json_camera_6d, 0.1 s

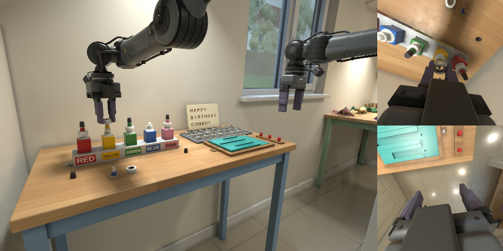R 393 -69 732, -2 97 22, 83 -11 55, 94. L -281 -22 647, -1 97 22, -69 15 -71, 30. Base. Camera 269, 2 -97 -22
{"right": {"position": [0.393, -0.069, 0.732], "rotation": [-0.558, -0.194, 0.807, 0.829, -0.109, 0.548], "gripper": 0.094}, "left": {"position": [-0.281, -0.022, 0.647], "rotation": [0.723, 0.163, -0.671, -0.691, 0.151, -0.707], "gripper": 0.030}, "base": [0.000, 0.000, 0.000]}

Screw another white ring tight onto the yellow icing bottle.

{"right": {"position": [0.393, -0.069, 0.732], "rotation": [-0.558, -0.194, 0.807, 0.829, -0.109, 0.548], "gripper": 0.094}, "left": {"position": [-0.282, -0.005, 0.650], "rotation": [0.722, 0.166, -0.672, -0.692, 0.148, -0.707], "gripper": 0.022}, "base": [0.000, 0.000, 0.000]}
